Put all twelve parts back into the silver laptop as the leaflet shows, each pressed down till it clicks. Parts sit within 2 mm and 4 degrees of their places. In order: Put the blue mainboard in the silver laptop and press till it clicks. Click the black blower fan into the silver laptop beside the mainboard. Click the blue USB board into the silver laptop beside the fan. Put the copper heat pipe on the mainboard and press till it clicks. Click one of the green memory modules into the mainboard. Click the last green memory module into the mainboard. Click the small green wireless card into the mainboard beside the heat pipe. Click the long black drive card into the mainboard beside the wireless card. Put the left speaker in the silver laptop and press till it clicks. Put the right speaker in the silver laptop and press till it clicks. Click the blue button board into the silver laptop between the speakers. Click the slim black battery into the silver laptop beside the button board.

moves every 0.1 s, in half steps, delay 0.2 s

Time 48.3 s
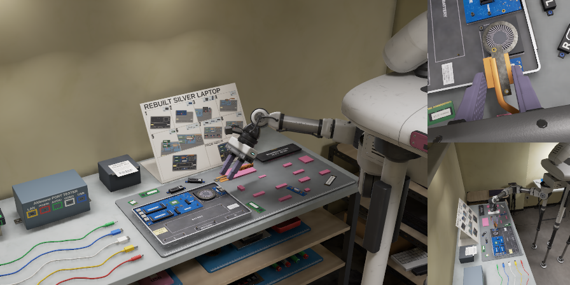C526 R508720636448579467447500585032e625679628

R408506458
R410510457
R415516462
R425522466
R442526474
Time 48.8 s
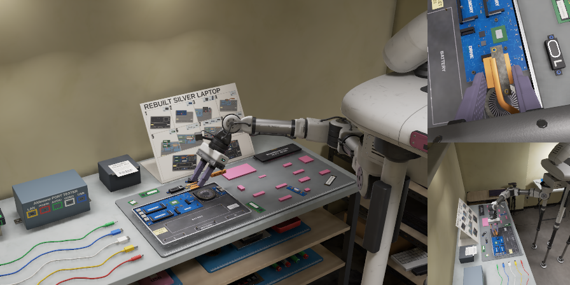C526 R483720624448579467447501585032e603678629

R460524481
R481514491
R495504498501500502500
hold
hold
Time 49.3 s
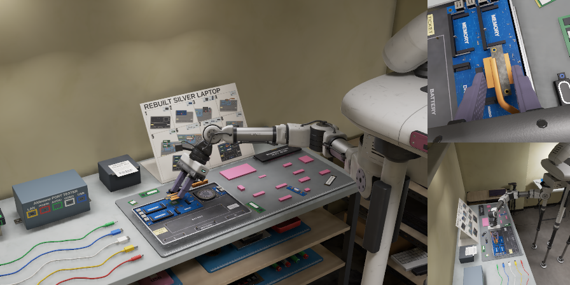C526 R469726618448579467447500585032e590680627

R501510497
R500518496
R498520496
R499516498
R500512500
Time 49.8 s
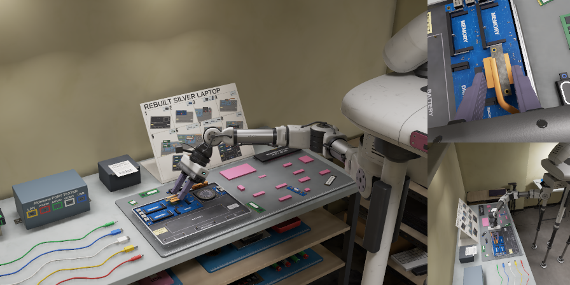C526 R469728618447578467447500585033e590681627

R500508500500500500510
R500504500500500500505
hold
hold
hold
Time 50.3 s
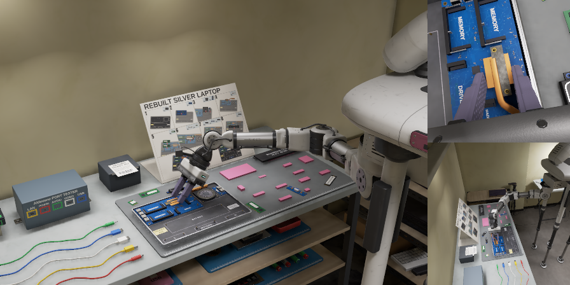C526 R469731617447578467447500585032e590682626

hold
hold
hold
R500490500
R499482498
R491484489
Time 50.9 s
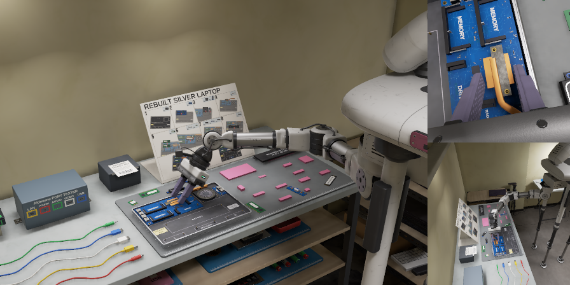C526 R469731617447578467447500585038e590683626

R483492481500500500476
R485500487
R496504495
R500510500
R500516500
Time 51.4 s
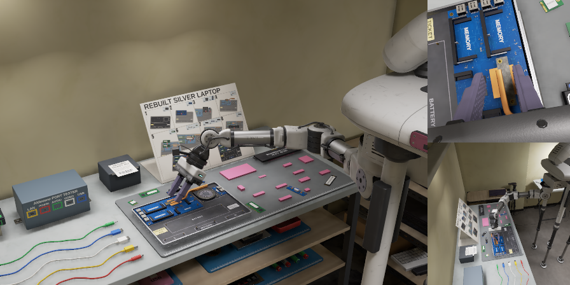C526 R466728615447578467447500585027e588681626

hold
hold
R500504500
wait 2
R499514498
R497526497
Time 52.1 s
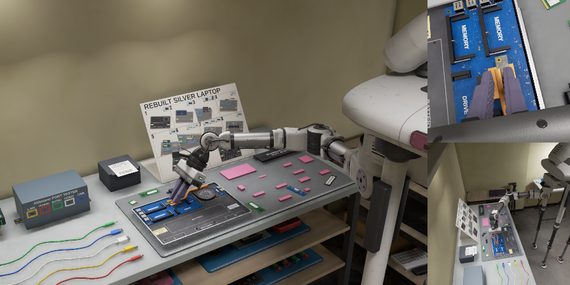C526 R466730615447578467447500585014e588682626

R494536496
R494542496
R493542494
hold
hold
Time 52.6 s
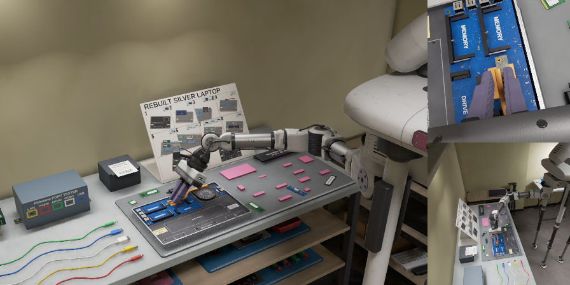C526 R466731615446577467447499585014e588683626

R497504499
R504472500502502495528
R515456500501512497500
R535456499502522499500
R548470500500530500500
R555480501499534498500
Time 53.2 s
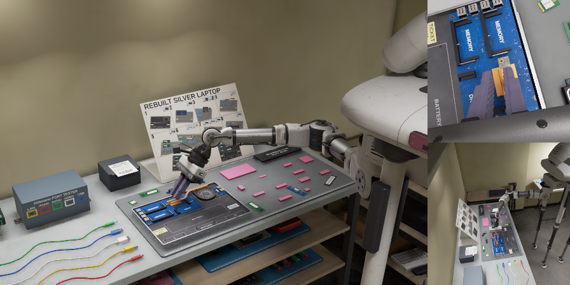C526 R468725615446579471452500588014e590679627

R561484499499536498500
R563486498499536498500
R563490498499538498500
R564494500499538498500
R565496499499538498500
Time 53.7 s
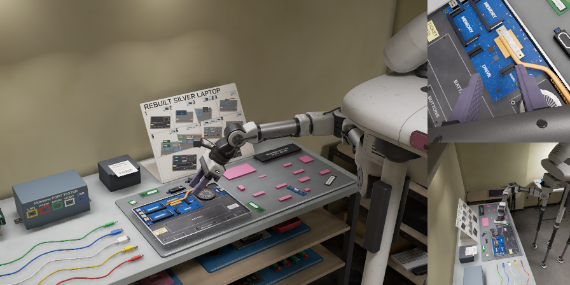C526 R484720615440579490483500598042e608668630

R565498499499536498500
R565500499499536498500
R566502501499538498500
R565504499499538498500
R565506499497538499500
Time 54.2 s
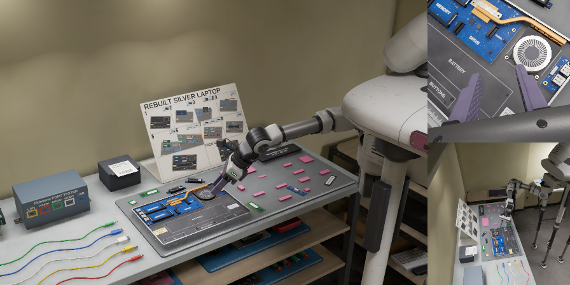C526 R502719614441580511518500598042e623661629

R565508499497538499500
R565510499499538498500
R565514499499536498500
R565518499499536498500
R561524499499538498500
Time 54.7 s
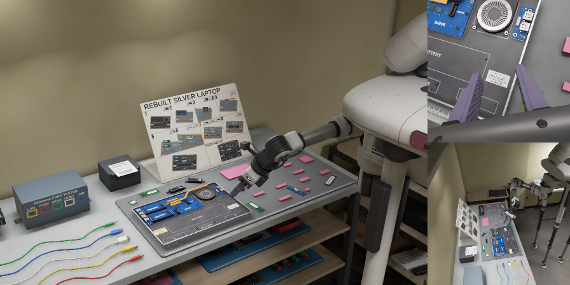C526 R520722614449581530551500586042e634663626

R552526498499536498500
R539524500497532499500
R527520501499524498500
R513512500499514498500
hold
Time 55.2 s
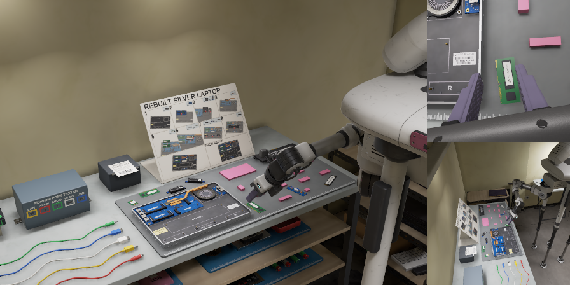C526 R534728614461581543575501566042e640669624

R500500500500500500500
R500500500
hold
R500504500
R496518506
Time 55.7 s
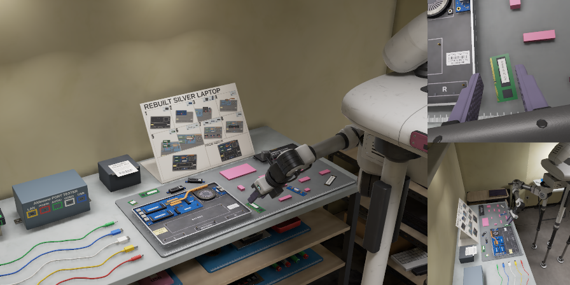C526 R535729614463582545578500563042e639670625

R494532511499500498500
R496534511e489510501
R499526503
R500516500
R500510500
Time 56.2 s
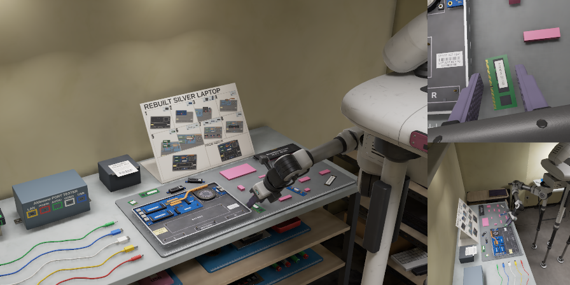C526 R534735616464582544578500563042e638672625

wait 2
R500502500500500500460
R500502500500500500460
R500502500500500500460
hold
R499502498500500500470
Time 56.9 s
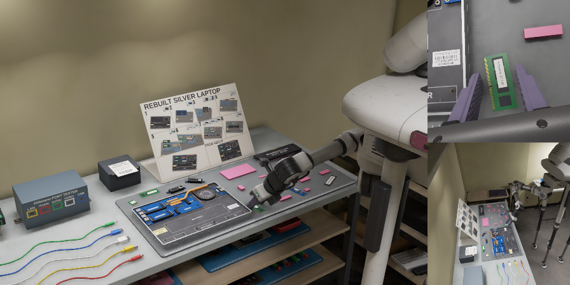C526 R534736616464582545578500563042e638673625

hold
hold
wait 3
R500482500
R497464499500498500500
R483458497500490500500
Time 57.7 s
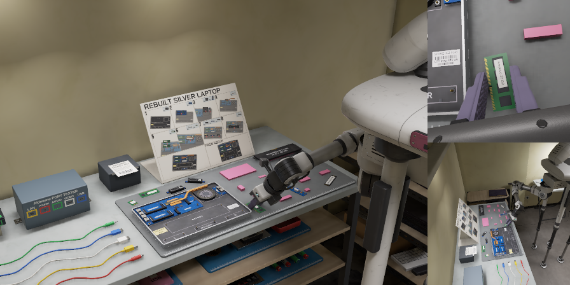C526 R534736616464582545578500563029e638673625

R464464492500478500500
R444468488502470499500
R433472484500464500500
R426476483500462500500
R425480484501462502500e451480509
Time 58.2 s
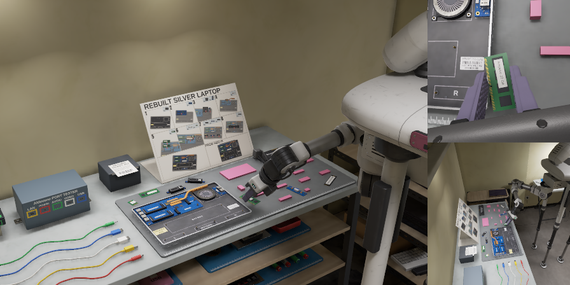C526 R527727614458582540568499573029e635667626

R424486482501464502500
R425490481500464500500
R425494481500462500500
R425494481501462502500
R425496481501462502500
